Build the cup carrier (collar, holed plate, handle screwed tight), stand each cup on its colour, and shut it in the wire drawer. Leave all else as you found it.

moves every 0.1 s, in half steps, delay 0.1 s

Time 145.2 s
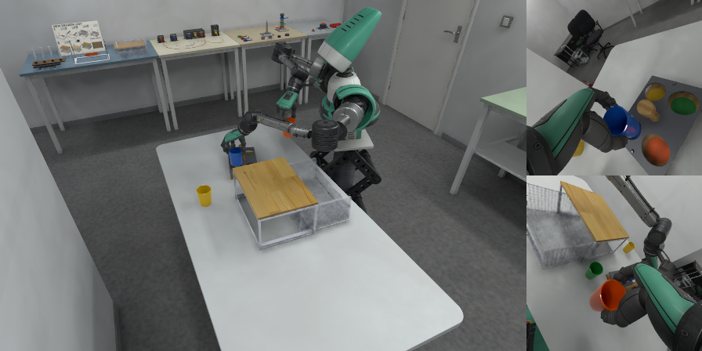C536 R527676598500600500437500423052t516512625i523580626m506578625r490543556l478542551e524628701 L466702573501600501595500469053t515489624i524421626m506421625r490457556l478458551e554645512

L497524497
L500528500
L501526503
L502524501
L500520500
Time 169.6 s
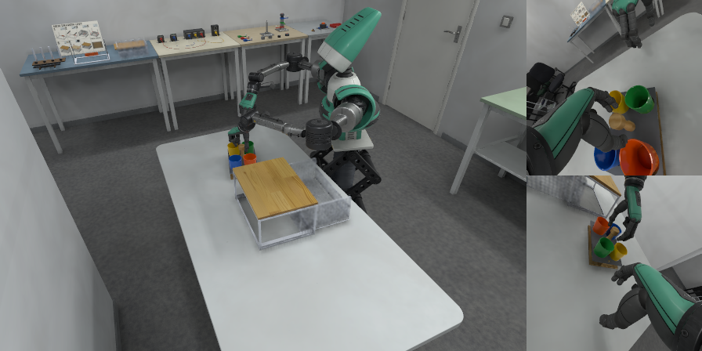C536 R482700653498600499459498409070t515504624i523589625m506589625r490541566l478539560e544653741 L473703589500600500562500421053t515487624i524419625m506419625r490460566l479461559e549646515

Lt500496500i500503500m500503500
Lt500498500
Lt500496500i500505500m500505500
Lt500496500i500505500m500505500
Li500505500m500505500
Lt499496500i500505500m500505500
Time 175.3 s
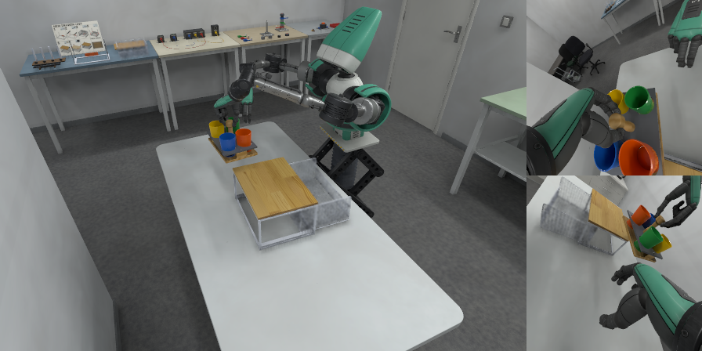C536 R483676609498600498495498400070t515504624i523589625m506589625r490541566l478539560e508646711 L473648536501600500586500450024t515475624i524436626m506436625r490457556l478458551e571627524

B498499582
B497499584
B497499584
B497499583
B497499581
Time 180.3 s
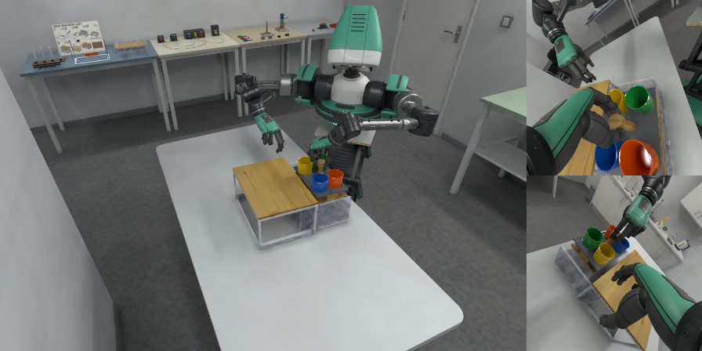C536 R508676548500600498565498424070t515504624i523589625m506589625r490541566l478539560e477649645 L555678517500600500577500437024t515475624i524436626m506436625r490457556l478458551e647642531

hold
hold
hold
hold
hold
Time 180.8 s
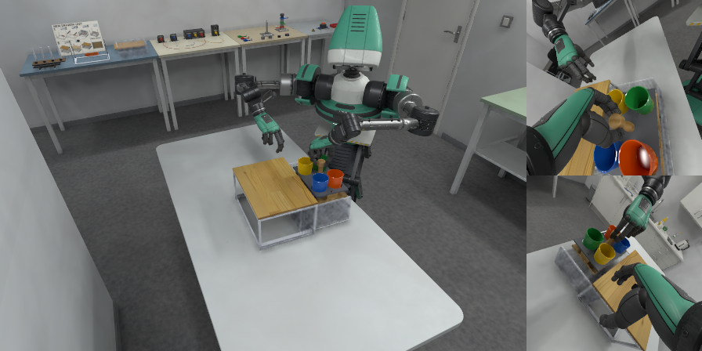C536 R508676548500600498565498424070t515504624i523589625m506589625r490541566l478539560e477649645 L555678517500600500577500437024t515475624i524436626m506436625r490457556l478458551e647642531

hold
hold
hold
hold
hold
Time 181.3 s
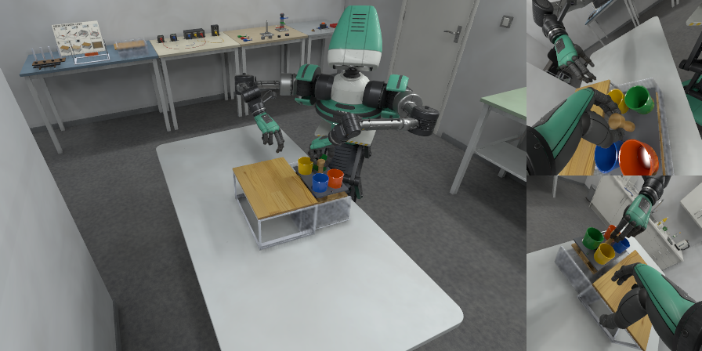C536 R508676548500600498565498424070t515504624i523589625m506589625r490541566l478539560e477649645 L555678517500600500577500437024t515475624i524436626m506436625r490457556l478458551e647642531

L485508499
L474520496499502502500
L477530498
L488534498
L498538499
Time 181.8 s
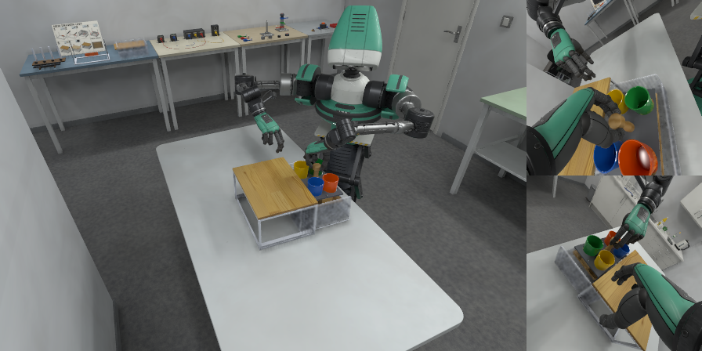C536 R507676548500600498565498424070t515504624i523589625m506589625r490541566l478539560e477649645 L551684516499600500577500436024t515475624i524436626m506436625r490457556l478458551e643645531

L502540501
L502540501e505514498
Re499498502 L501540503e505512498
L499534502e503514499
L500526500e502512501
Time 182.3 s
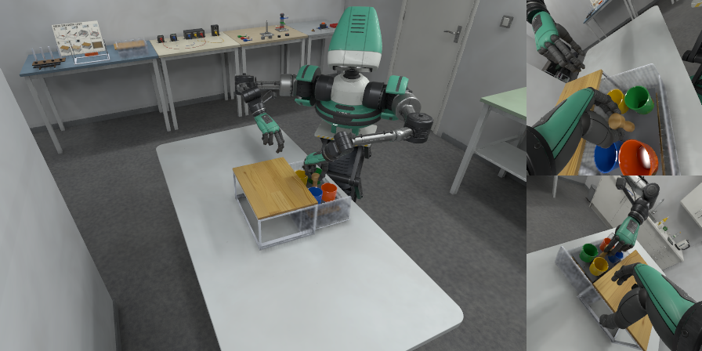C536 R508676548500600498565498424070t515504624i523589625m506589625r490541566l478539560e477648645 L551695516499600500577500436024t515475624i524436626m506436625r490457556l478458551e643650531

L502514501e500506500
L502504501
hold
hold
hold
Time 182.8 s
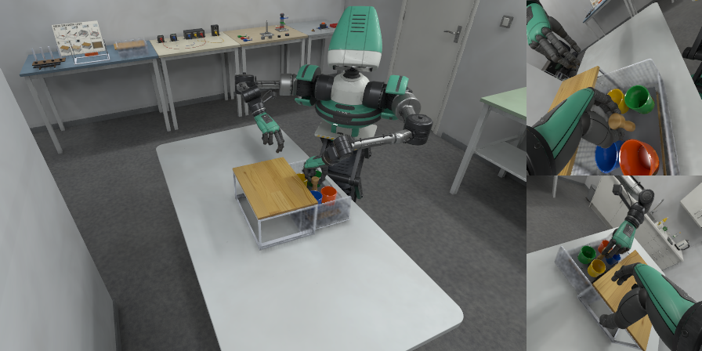C536 R508676548500600498565498424070t515504624i523589625m506589625r490541566l478539560e477648645 L551698516499600500577500436024t515475624i524436626m506436625r490457556l478458551e643651531

hold
hold
hold
L501498503
L501500503
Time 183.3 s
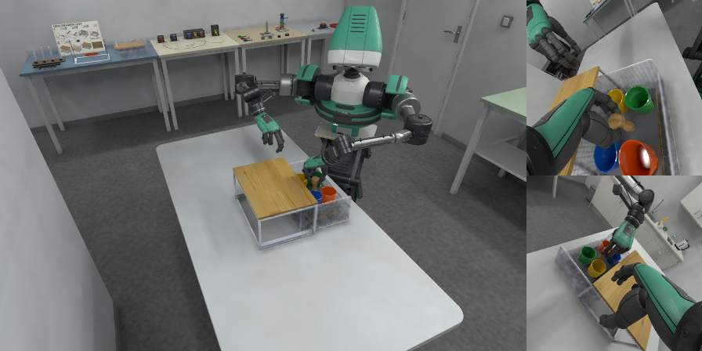C536 R508676548500600498565498424070t515504624i523589625m506589625r490541566l478539560e477648645 L551698516499600500577500436024t515475624i524436626m506436625r490457556l478458551e643651531

L500502500
L500504500
L499504502
L501504503
L502496501
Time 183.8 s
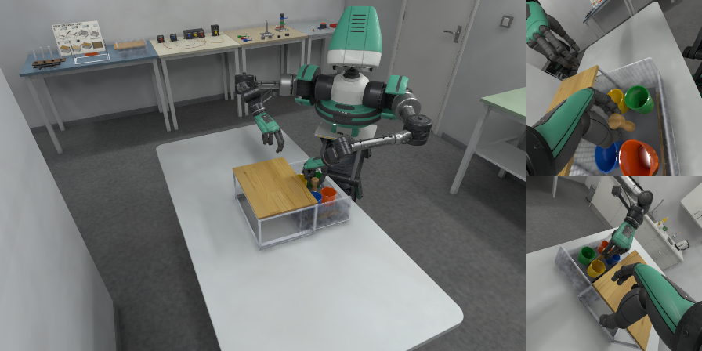C536 R508676548500600497565498424070t515504624i523589625m506589625r490541566l478539560e477648645 L551699516499600500577501436024t515475624i524436625m506436625r490457556l478458551e643652531

hold
hold
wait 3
R488500481499504504500t500505500i500494500m500495500 L499498502t501488497i499506498m500505498
R472504460497508507500t500511500i500489500m500489500 Lt500499500i500501500m500501500
R459506440495512509500t500512500i500488500m500488500 Lt500501500i500499500m500499500
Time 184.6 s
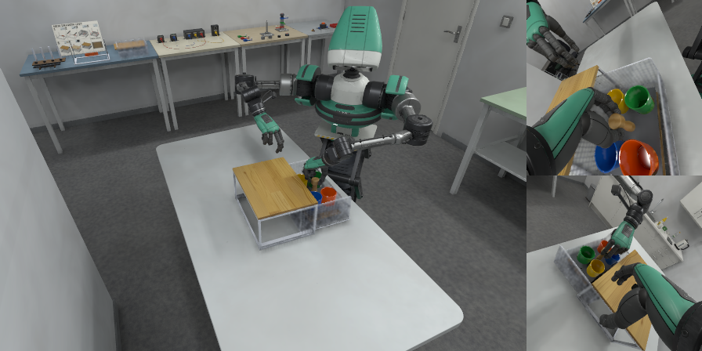C536 R506676545498600497564499423065t515506624i523586625m506586625r490541566l478539560e477648642 L551699516499600500577500436025t514475624i524436626m506436625r490457556l478458551e643652531

R450508428494516511500t500511500i500489500m500488500 Lt500501500i500498500m500498500
R447508420493516512500t500508500i500495500m500495500 Lt500501500i500498500m500498500
R445508419493516512500t500502500i500496500m500496500e513492443 L502494501t500502500i500497500m500497500
R445508419492516514500t500503500e516490446 L502478501t500507500i500491500m500492500r500501502l500501501
R445506419492518514500m500498500r500500499l501500499 L502460501t500509500i500488500m500489500r500502506l500502505
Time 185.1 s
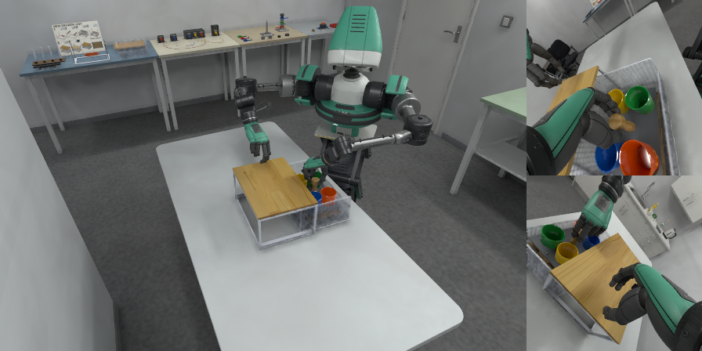C536 R492679525488599493553500415039t515519624i523573625m506573625r490541566l478539560e480647628 L551698516499600500577500436031t514479624i524432626m506432625r490457556l478458551e644651531

R447506420492516514500t501507499i500496500m500496499r500500497l501501498 L507446503499498502500t501505500r500502504l500501504
R446508422492516514500t500501500i501500500m501500500r500499500l501500500 L518448504500494506500r500503504l500501503
R449508425493516512500i500501500m500501500l500500501 L541474511500484513500i500499500r500502504l500500502
R456508430493514512500r500500501 L562508517499476519500e616510505
R465506444494512511500 L573524521500472523500l501500502
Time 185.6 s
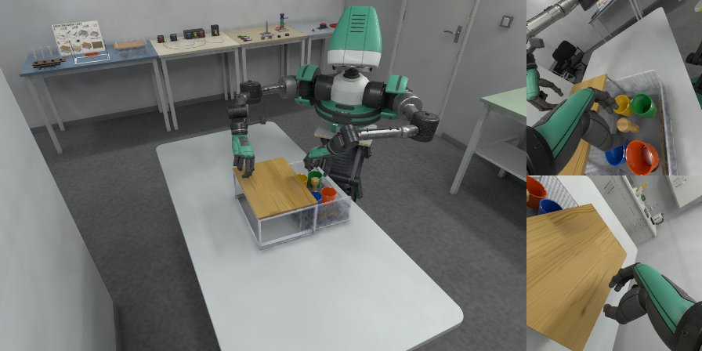C536 R476681503475596491539501408035t515522624i524572625m506572625r490540566l479539560e489646610 L558689518491600498583507445048t515485624i524421626m506422625r490461563l478460556e659649531

R476502461495508509500 L574526524499472525500r500499503l501501503
R486502482496504505500 L574530526499472525500r500499502l500500502
R494498493 L571526527499472525500l500500502
L567528525500472523500
L564534522499474521500
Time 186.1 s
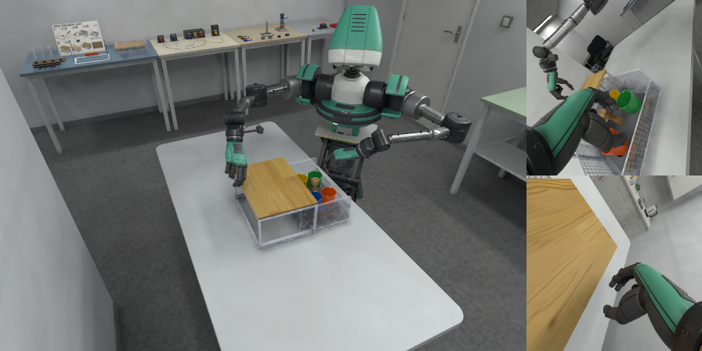C536 R472681498471595489535500406036t515521624i523572625m506572625r490540566l478539560e492646605 L576696524470595491591526468048t515485624i524421626m506422625r490460566l478461560e692655543

L557546519500478517500
L544558514501484515500
R498500499 L526570510500490511500
L515578506500494504500
L506570502
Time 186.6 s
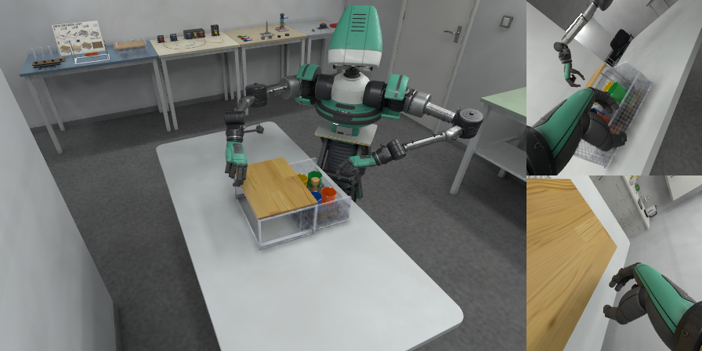C536 R472681498471595489535500406036t515521624i523572625m506572625r490540566l478539560e492646605 L586712528460591485591537480048t515485624i524421626m506422625r490460566l478461560e704659554

L502554501500498500500
L500528500
hold
L500500500
hold
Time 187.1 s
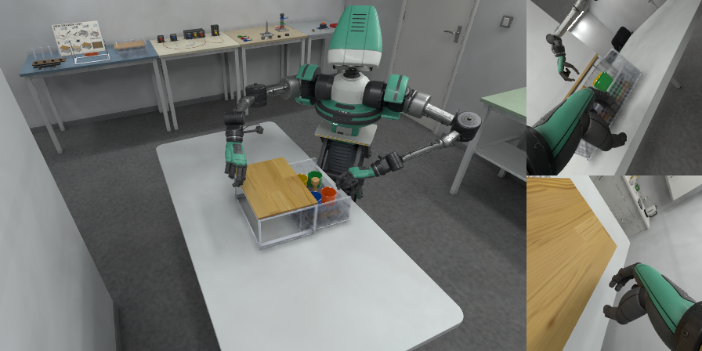C536 R472681498471595489535500406036t515521624i523572625m506572625r490540566l478539560e492646605 L587720528461591485591537481048t515485624i524421626m506422625r490460566l478461560e703661553

R500502500
R492514499
R485528499500502500500
R489538500 L491498496e493498491
R496542500 L481498493e483500483
R502540501 L476498491e480500480
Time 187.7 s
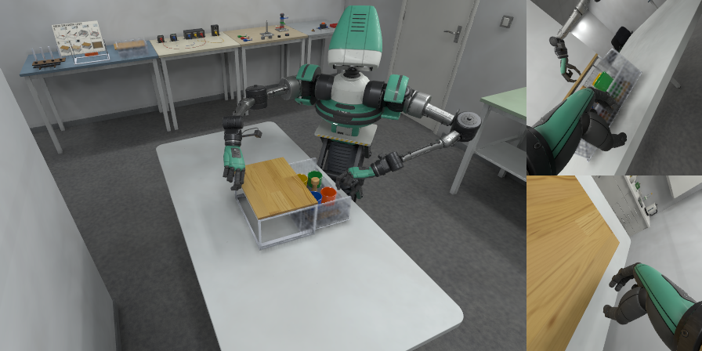C536 R470688498471595489535500406036t515521624i523572625m506572625r490540566l478539560e492650605 L585720527461591485591537481048t515485624i524421626m506422625r490460566l478461560e701661551

R506532502e494508511 L474498490
R511520504 L474500490
R515506506 L471500491
R511502504 L460500487m500497500
L448500480498502499500m500495501
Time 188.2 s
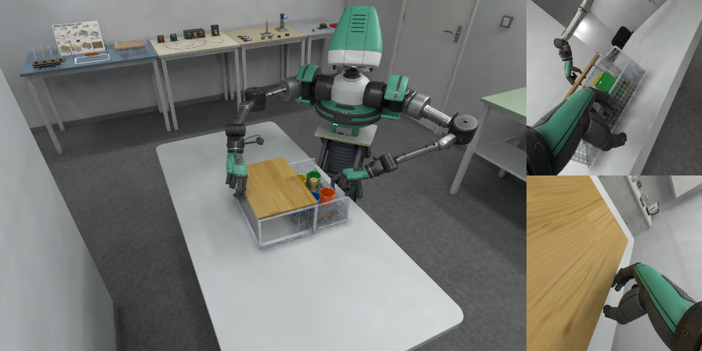C536 R473694499471595489534500406036t515521624i523573625m506572625r490540566l478539560e490651607 L577720524460591485591537481046t515485624i524421626m506425625r490460566l478461560e695662546

L440500477
R502500501i501499500 L436500478500500500500m500494501
L436500478m500494501
L434500477m500493501
Ri502499500 L436498478e438498472
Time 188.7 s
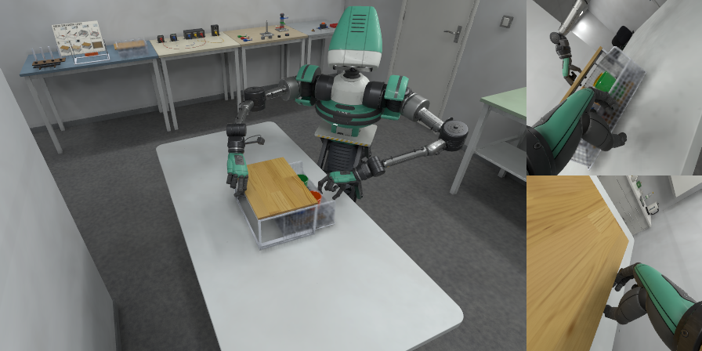C536 R473694498471595489534500406036t515521624i523572625m506572625r490540566l478539560e490651607 L561720518460591485591537480047t515485624i524421626m506424625r490460566l478461560e680665538

L438498479m500493501
L445498481m500493500
L454498485
L466498489m499493500
L475496493
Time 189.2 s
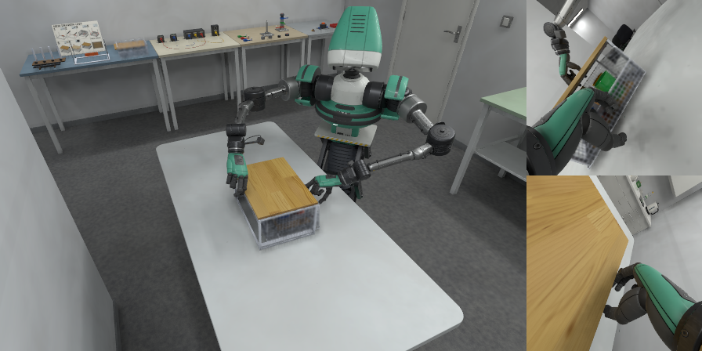C536 R473694498471595490534500406036t515521624i524572625m506572625r490540566l478539560e490651607 L549720513460591485591537480048t515485624i524421626m506422625r490460566l478461560e668665534

L486496497
hold
hold
Lm500494501
L492496499
L488496498
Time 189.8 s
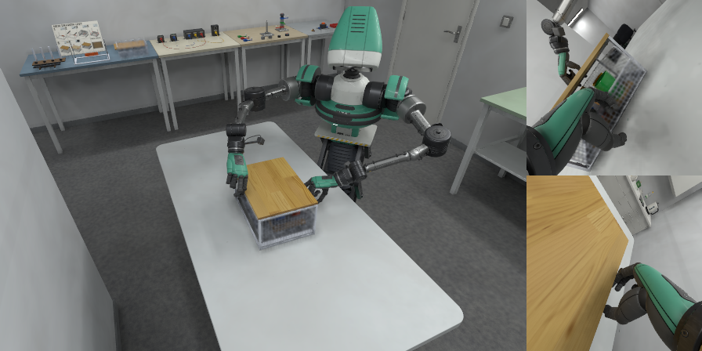C536 R473694498471595490534500406036t515521624i524572625m506572625r490540566l478539560e490651607 L547720513460591485591537480048t515485624i524421626m506421625r490460566l478461560e666666533

L488498498
L490498498
Ri500499500 L492498499
L492498499
L494498500
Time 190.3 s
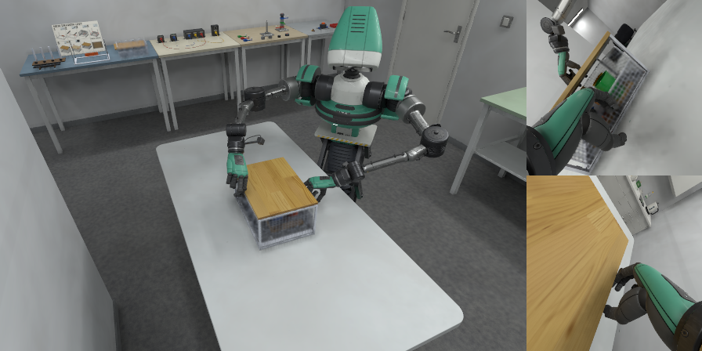C536 R473694498471595490534500406036t515521624i524572625m506572625r490540566l478539560e490651607 L545720512460591485591537480048t515485624i524421626m506421625r490460566l478461560e664666533

L494498500m500495501
Ri501500500 L492498499
L493498497
L491498496m499494500
L489500496m499494500
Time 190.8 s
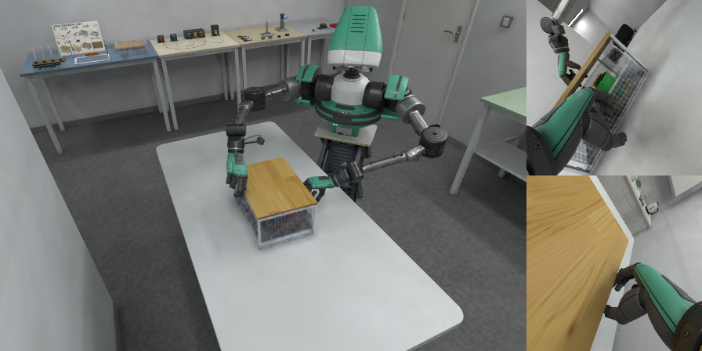C536 R472694499471595490534500406036t515521624i523572625m506572625r490540566l478539560e490651607 L544720512460590485591537480047t515485624i524421626m507423625r490460566l478461560e663667533

R500500500500500500500 L502500501
Lm498492501
Ri502500500
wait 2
Lm500497501
R504496501 L502498501t500503500i500497500m500494500
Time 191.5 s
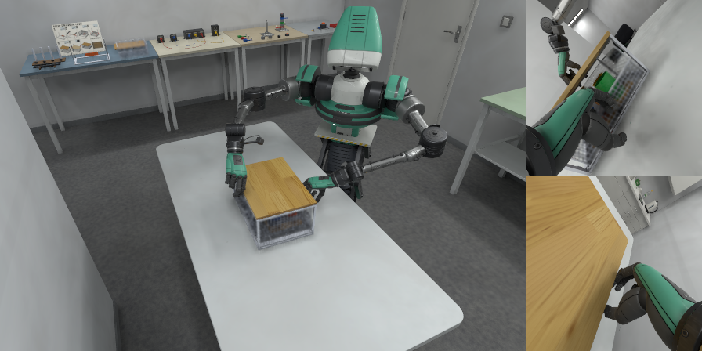C536 R472694499471595490533500406036t515521624i524572625m506572625r490540566l478539560e490651607 L544720512460590485591537480049t515485624i524421626m506420626r490460566l478461560e663667533

R500480500 L519498507t500508500i500492500m499488500
R497458497 L536492513t500514500i500487500m499481499
R493440497 L543464516t500513500i500488500m500486499
R488436498i499500500 L539430515m501496500
R491440496 L537412514m501503500e542454507
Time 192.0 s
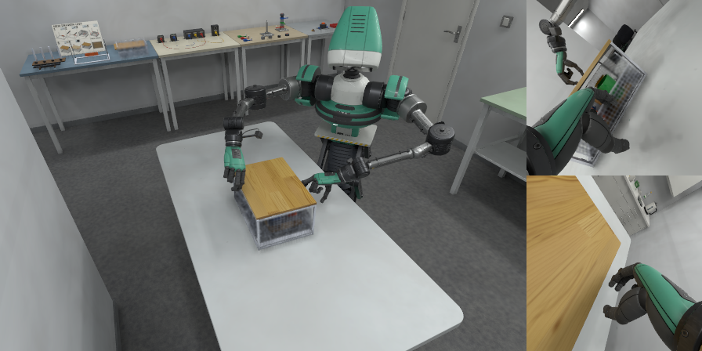C536 R470681498471595490534500406036t515521624i524572625m506572625r490540566l478539560e492647605 L553710515460590485591537480080t515500625i524407626m506403625r490460566l478461560e672662534

R496452499 L539408515e547450511
R499470502 L539412515
L536418513
R500498500 L528434511
L521452508
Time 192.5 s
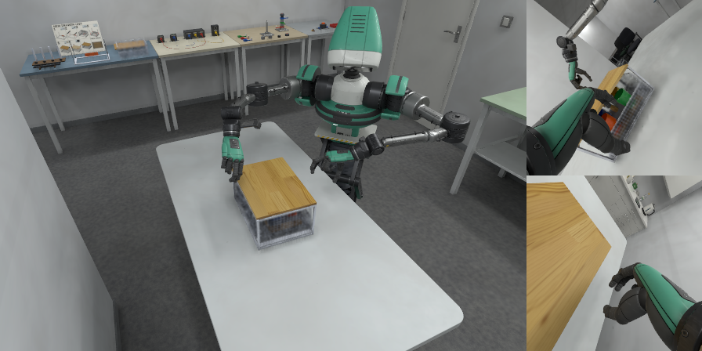C536 R470676498471595490534500406036t515521624i524572625m506572625r490540566l478539560e493644604 L561690518460590485591537480080t515501625i524406626m506406625r490460566l478461560e683652538

L511476506
L502490501
hold
hold
hold
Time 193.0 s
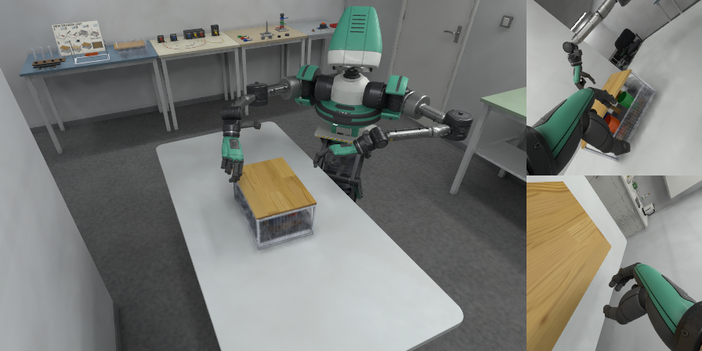C536 R470676498471595490534500406036t515521624i524572625m506572625r490540566l478539560e493644604 L562687519460590485591537480080t515501625i524406626m506406625r490460566l478461560e684652538

hold
hold
hold
hold
hold
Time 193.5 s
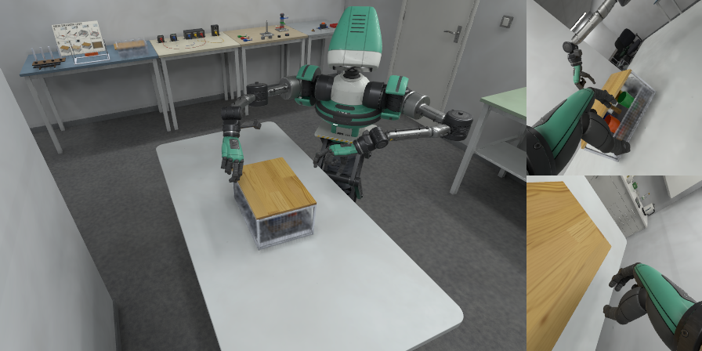C536 R470676498471595490534500406036t515521624i524572625m506572625r490540566l478539560e493644604 L562687519460590485591537480080t515501625i524406626m506406625r490460566l478461560e684652538

hold
hold
hold
hold
hold
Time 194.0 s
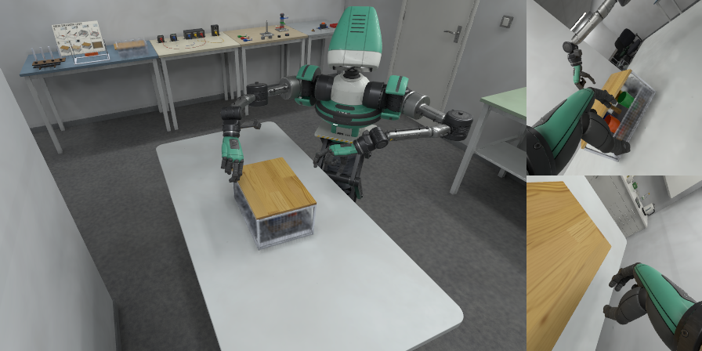C536 R470676498471595490534500406036t515521624i524572625m506572625r490540566l478539560e493644604 L562687519460590485591537480080t515501625i524406626m506406625r490460566l478461560e684652538

done
